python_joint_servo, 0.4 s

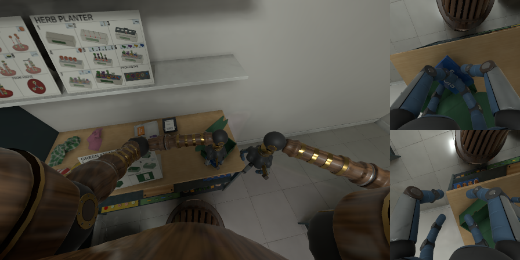R joints 80 73 -119 137 57 -84 18, 408 -302 211, 0 0 -100, 71 71 0, 80, tips 0 -50 179, 50 0 179, 0 50 179, -50 0 179. L joints 22 44 -96 105 44 -98 42, 461 -88 122, -1 2 -100, -75 66 2, 65, tips 0 33 178, 8 0 164, 0 -52 183, -7 0 164. Torso joints 613. Base. Head 5 55. Camera 108 3 966, 57 5 -82, 9 -100 0
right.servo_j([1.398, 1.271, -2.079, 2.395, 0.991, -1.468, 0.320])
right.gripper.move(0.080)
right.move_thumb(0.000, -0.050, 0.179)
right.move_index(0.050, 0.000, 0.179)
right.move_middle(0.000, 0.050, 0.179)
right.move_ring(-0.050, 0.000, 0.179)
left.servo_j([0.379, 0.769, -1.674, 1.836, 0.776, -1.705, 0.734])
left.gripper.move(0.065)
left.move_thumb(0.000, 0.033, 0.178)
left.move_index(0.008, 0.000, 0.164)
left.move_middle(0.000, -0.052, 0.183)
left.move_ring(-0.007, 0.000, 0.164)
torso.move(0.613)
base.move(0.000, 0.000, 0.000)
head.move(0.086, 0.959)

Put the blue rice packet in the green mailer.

right.servo_j([1.399, 1.272, -2.078, 2.399, 0.992, -1.469, 0.322])
right.gripper.move(0.079)
right.move_thumb(0.000, -0.050, 0.178)
left.servo_j([0.197, 0.839, -1.528, 1.558, 0.832, -1.593, 0.617])
left.gripper.move(0.050)
left.move_thumb(0.000, 0.026, 0.176)
left.move_index(0.003, 0.000, 0.160)
left.move_middle(0.000, -0.043, 0.181)
left.move_ring(-0.002, 0.000, 0.160)
torso.move(0.612)
